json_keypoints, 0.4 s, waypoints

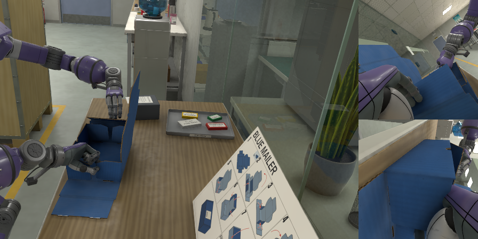R 541 -122 48, 88 -1 -47, 3 100 3, 0, tips 17 40 107, 19 54 109, 7 45 63, -10 43 56. L 530 166 89, 11 -58 -80, -16 79 -60, 45, tips 15 -17 124, 21 -76 125, 4 -77 125, -12 -78 122. Base. Camera 715 -982 636, 6 90 -42, 100 -3 8
{"right": {"points": [435.1, -120.7, 104.8, 540.5, -132.4, 47.6, 541.2, -112.4, 48.3], "thumb": [17.4, 40.3, 106.6], "index": [18.7, 53.8, 109.0], "middle": [6.7, 45.3, 62.6], "ring": [-9.9, 43.2, 56.0]}, "left": {"points": [516.0, 235.6, 185.7, 524.5, 191.0, 70.0, 535.0, 140.0, 108.6], "thumb": [15.1, -16.8, 124.1], "index": [20.9, -76.5, 125.2], "middle": [4.0, -76.9, 124.9], "ring": [-12.3, -77.7, 121.8]}, "base": [0.0, 0.0, 0.000]}

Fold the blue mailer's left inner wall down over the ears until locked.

{"right": {"points": [432.5, -120.7, 93.6, 539.8, -132.9, 40.3, 540.5, -112.9, 40.9], "thumb": [19.8, 54.9, 96.6], "index": [22.2, 39.5, 98.5], "ring": [-9.9, 43.3, 56.0]}, "left": {"points": [525.5, 202.0, 177.1, 534.7, 143.7, 68.0, 534.7, 97.5, 110.9], "thumb": [15.1, -18.8, 124.1], "index": [21.0, -74.5, 125.2], "middle": [4.0, -74.9, 124.9], "ring": [-12.3, -75.6, 121.8]}, "base": [0.2, -0.1, 0.000]}
